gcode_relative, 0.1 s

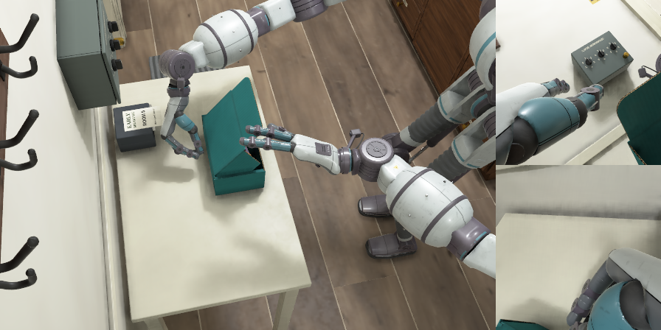R 797 117 79, -60 51 -61, 80 33 -51, 0, tips 21 50 152, 30 65 154, 6 65 154. L 599 271 236, 76 -3 -65, -64 8 -76, 56, tips 90 -106 107, 46 -176 120, 8 -188 128. Base. Camera 713 953 1331, -4 -53 -85, -100 6 1

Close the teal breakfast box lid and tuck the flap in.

T2 G91 G1 X0.0 Y0.0 Z0.0 A0.0 B0.0 C0.0 S58.3
T2 M100 (thumb) -1.3 1.1 0.4
